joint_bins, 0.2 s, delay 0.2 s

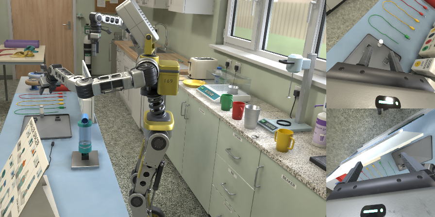R joints 151 49 -122 104 129 -99 47, 364 -239 1250, 0 0 -100, 0 100 0, 110. L joints 77 17 -74 72 -107 55 3, 613 -34 1047, 43 -52 -74, -77 -64 1, 46. Torso joints 473. Base. Camera 56 1855 1595, -6 -95 -31, -100 4 6

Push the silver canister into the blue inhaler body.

128 128 128 128 128 128 128 255 121 113 126 106 121 110 128 107 128 128 128 128
